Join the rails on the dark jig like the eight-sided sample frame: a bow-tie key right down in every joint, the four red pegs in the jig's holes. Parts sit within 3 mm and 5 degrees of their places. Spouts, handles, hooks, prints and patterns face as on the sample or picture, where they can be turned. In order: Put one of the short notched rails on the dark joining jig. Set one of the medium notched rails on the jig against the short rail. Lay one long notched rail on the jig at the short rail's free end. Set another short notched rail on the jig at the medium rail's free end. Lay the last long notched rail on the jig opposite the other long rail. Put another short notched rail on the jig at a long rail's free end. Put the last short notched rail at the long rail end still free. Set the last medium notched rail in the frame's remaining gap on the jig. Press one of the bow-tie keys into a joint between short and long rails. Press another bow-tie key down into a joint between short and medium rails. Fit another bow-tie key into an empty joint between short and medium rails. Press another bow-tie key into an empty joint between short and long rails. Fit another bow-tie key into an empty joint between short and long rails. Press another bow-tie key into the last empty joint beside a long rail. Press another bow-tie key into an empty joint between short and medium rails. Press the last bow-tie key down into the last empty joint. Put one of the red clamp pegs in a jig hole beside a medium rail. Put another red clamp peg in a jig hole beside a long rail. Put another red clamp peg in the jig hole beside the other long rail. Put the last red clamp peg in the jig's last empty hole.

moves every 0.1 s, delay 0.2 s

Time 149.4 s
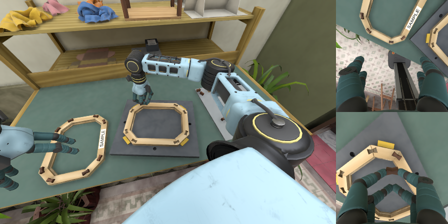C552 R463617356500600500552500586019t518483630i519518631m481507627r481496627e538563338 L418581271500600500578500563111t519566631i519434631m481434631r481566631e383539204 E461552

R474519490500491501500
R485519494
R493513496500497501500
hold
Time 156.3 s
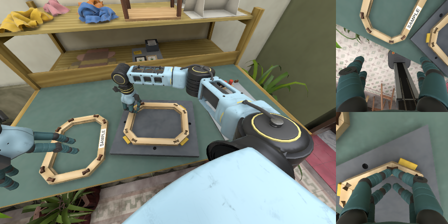C552 R451627354498600501540500592000t518493630i519508630m481509631r481490631e526567337 L418581271500600500578500563111t519566631i519434631m481434631r481566631e383539206 E461552

R502516500t501496502i500504503
R502518500t500498501i500500501m500497499r500504499
R500501502500500500500t500502499i500495498m500492496r500509496
R500501500499500499500t500505498i500490496m500488494r500512494
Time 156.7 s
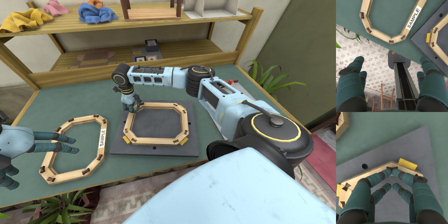C552 R451627354498600502540499592000t518492629i519508629m481509631r481491631e526567337 L418581272500600500578500563111t519566631i519434631m481434631r481566631e383539206 E461552

Rm500490495r500510495
Ri500493497
Rm500491496
hold
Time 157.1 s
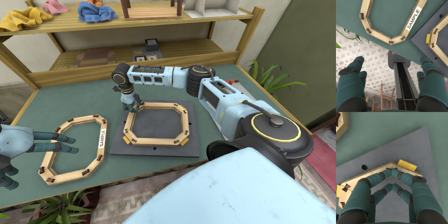C552 R451626353498600501540500592000t518493629i519505629m481506629r481494629e527567335 L418581271500600500578500563111t519566631i519434631m481434631r481566631e384539204 E461552

R502500499500500499500i500492497m500490496 L501500499
R502497499t500496503i500505503m500504502r500496502
R502491498499500499500t500498501i500501501m500500501r500500501
R501484498t500502499i500495498m500494498r500506498
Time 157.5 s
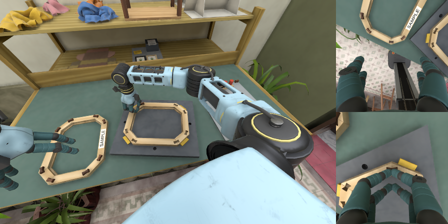C552 R452626353499600501540500592000t518492630i519506629m481506630r481494630e527567336 L418581271500600500578500563111t519566631i519434631m481434631r481566631e384539204 E461552

R501478498t500499501i500503501m500502501r500498501
R501479499
R501486499t500499501
hold
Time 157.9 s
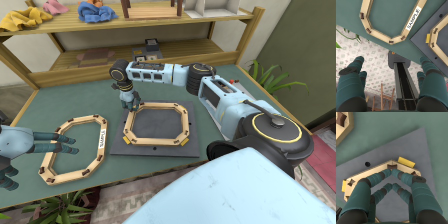C552 R452620352499600500540500592001t518490631i519508631m481508631r481492631e527565336 L418581271500600500578500563111t519566631i519434631m481434631r481566631e384539204 E461552

Rm500501500r500499500
hold
R501501499
R501503499
R501505500
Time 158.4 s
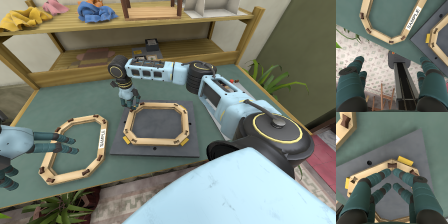C552 R452619353500600500540500592003t518490631i519510631m481510631r481490631e527564336 L418581271500600500578500563111t519566631i519434631m481434631r481566631e384539204 E461552

R501506500
R502507500
R502507500
R502507500
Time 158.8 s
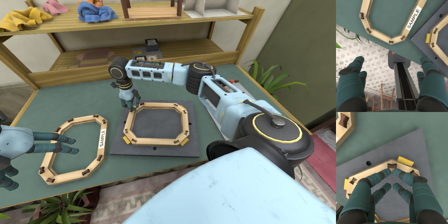C552 R452621353500600500540500592003t518490631i519510631m481510631r481490631e527565336 L418581271500600500578500563111t519566631i519434631m481434631r481566631e384539204 E461552

R501507500
R501507499
R501507499
R501506499
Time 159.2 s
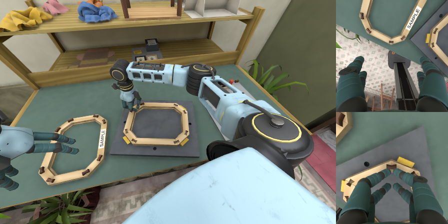C552 R452623353500600500540500592003t518490631i519510631m481510631r481490631e527566336 L418581271500600500578500563111t519566631i519434631m481434631r481566631e384539204 E461552

R500506499
R500506499
R500507499
R501507499
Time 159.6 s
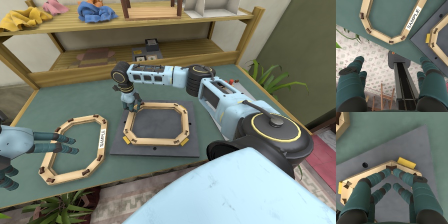C552 R452626353500600500540500592003t518490631i519510631m481510631r481490631e527567335 L418581271500600500578500563111t519566631i519434631m481434631r481566631e384539204 E461552

R501509498500500499500
R501510499
R501512499
R501513499i500499501
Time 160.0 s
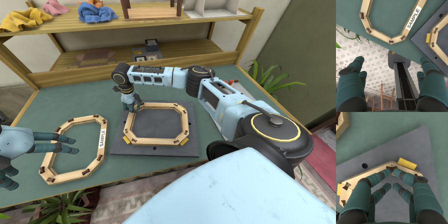C552 R451626353499600501540500592003t518491631i519510631m481510631r481490631e526568336 L418581271500600500578500563111t519566631i519434631m481434631r481566631e383539205 E461552

R501514499t501499501
R501516500
R501517500t501498501
R501518500
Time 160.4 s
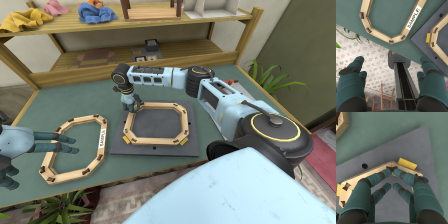C552 R451626354499600501540499592003t518491630i519510630m481510631r481490631e526568337 L418581272500600500578500563111t519566631i519434631m481434631r481566631e383539206 E461552

R501520500t501498502
R501521500i500498502
R499502502500500500500 L499501503
hold
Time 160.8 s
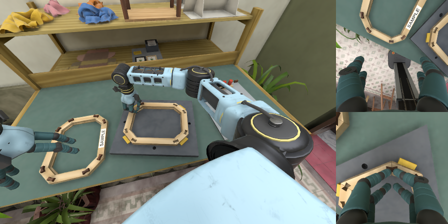C552 R451627354498600502540499592003t518491630i519510630m481510631r481490631e526568337 L418581272500600500578500563111t519566631i519434631m481434631r481566631e382539206 E461552

Rt501497502
hold
hold
Ri500501500
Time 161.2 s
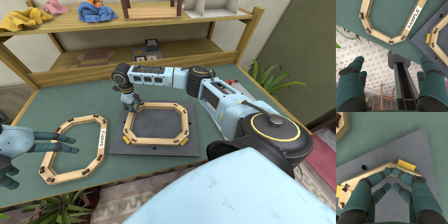C552 R451626354497600502540499592000t519491631i519508632m481510631r481490631e527568336 L418581271500600500578500563111t519566631i519434631m481434631r481566631e383539205 E461552

R502500499
R502495499i500501500
R501488499t499496501i500501499
R501480499
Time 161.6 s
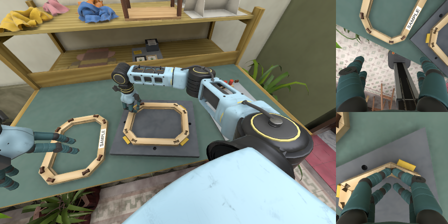C552 R451626354498600502540499592001t519491632i519508632m481510631r481490631e527568336 L418581271500600500578500563111t519566631i519434631m481434631r481566631e383539205 E461552

R501478499t499501499
R502483499t500502499
R501490500t500502499
hold
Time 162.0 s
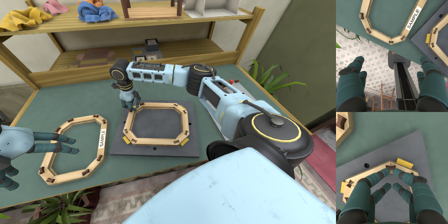C552 R451620353498600502540499592004t518489632i519509631m481510631r481490631e528565336 L418581271500600500578500563111t519566631i519434631m481434631r481566631e384539204 E461552

hold
R501499499
hold
hold
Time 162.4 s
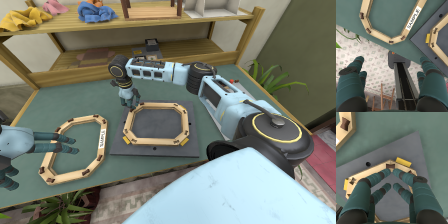C552 R451618354498600502540499592003t519490631i519509631m481510631r481490631e528565336 L418581271500600500578500563111t519566631i519434631m481434631r481566631e384539204 E461552

R501499499t500496500i500505500m500505500r500495500
R501498499t500487500i500514500m500513500r500487500
hold
R502498499
R510499498500501500500
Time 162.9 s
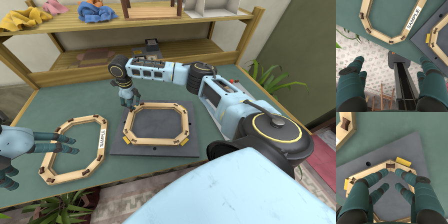C552 R452618354498600502540499592023t519480631i519519631m481519631r481481631e528565336 L418581271500600500578500563111t519566631i519434631m481434631r481566631e384539204 E461552

R521499497500503500500
R539500496499506500500
R554500494499508500500e551498504
R564500493499509500500
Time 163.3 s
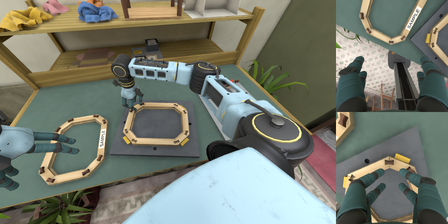C552 R458618353498600502543499590030t519477631i519523631m481522631r481477631e534565337 L419581271500600500578500563111t519566631i519434631m481434631r481566631e384539204 E461552

R568499492499510499500
R570499492499510499500
R569499491499510499500
R569500491499510499500
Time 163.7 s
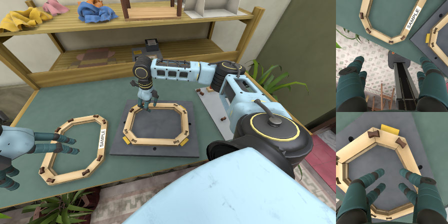C552 R479618351498600502553500585030t519477631i519523631m481523631r481477631e556564336 L418581271500600500578500563111t519566631i519434631m481434631r481566631e383539204 E461552

R569500491499510499500
R570500492499510498500
R570500492499510499500
R569499492499511499500
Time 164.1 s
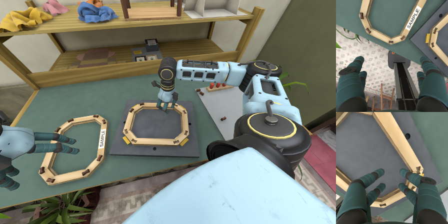C552 R503618349498600502562500578030t519477631i519523631m481523631r481477631e578559328 L418581271500600500578500563111t519566631i519434631m481434631r481566631e383539204 E461552

R569499491499511499500
R569499491499510499500
R569499491499510499500e536475449
R569499492499510499500
